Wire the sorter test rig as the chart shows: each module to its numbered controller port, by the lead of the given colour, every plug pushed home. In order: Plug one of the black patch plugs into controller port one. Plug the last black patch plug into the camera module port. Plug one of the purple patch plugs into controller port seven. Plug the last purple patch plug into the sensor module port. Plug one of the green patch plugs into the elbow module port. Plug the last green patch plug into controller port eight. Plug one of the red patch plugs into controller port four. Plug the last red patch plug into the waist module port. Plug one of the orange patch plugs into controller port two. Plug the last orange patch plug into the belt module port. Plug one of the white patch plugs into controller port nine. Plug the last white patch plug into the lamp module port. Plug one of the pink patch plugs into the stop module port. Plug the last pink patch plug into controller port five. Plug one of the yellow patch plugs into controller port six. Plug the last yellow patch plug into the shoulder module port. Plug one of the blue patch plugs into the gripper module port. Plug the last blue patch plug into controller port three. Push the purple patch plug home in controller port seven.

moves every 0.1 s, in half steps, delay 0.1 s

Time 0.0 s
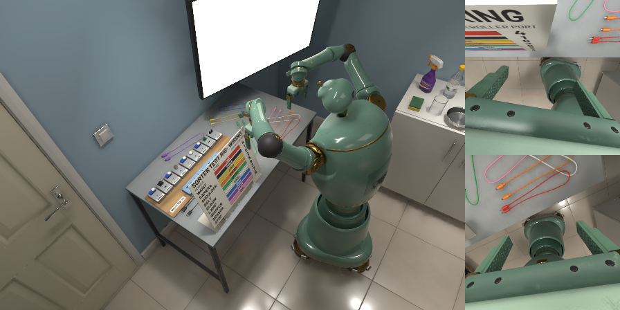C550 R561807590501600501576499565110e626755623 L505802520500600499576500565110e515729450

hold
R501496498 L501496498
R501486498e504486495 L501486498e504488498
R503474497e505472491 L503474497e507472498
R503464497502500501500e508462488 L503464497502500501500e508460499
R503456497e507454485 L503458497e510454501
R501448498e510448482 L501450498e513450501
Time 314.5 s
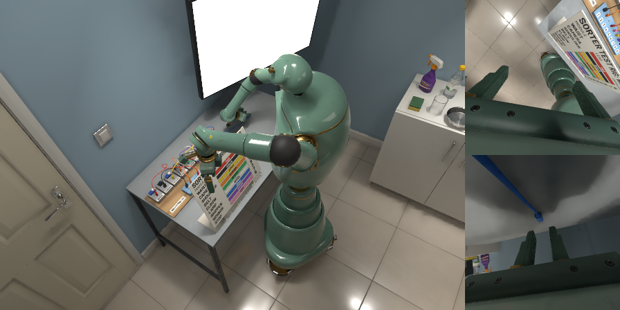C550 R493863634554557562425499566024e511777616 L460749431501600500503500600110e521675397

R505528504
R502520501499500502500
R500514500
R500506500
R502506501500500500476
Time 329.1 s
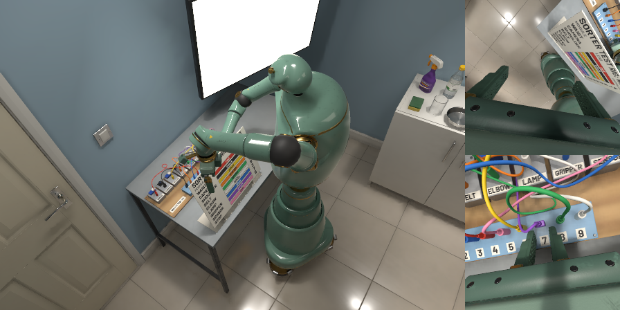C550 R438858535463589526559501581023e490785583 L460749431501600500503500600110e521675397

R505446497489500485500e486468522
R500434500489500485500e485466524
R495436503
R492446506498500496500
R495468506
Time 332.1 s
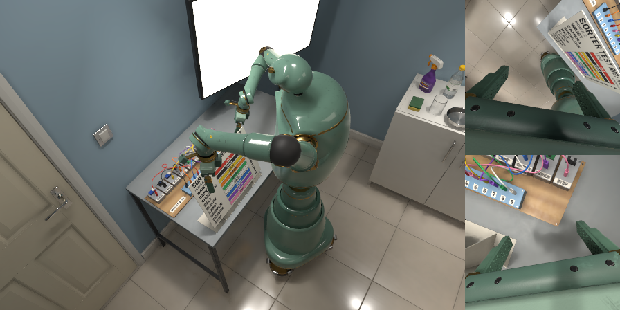C550 R475824569466594501503500600110e524756633 L460749431501600500503500600110e521675397

done
